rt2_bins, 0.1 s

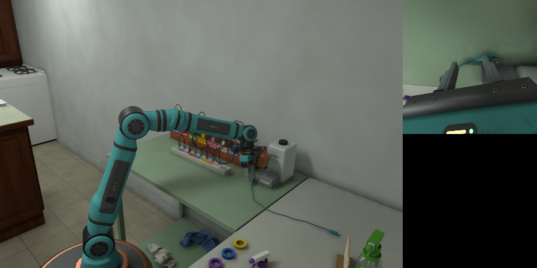R 746 -297 31, -8 -30 -95, 94 30 -17, 50. Base. Camera -296 -1232 816, 57 73 -37, 79 -61 1

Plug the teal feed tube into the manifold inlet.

0 128 130 128 128 128 128 138 128 128 128
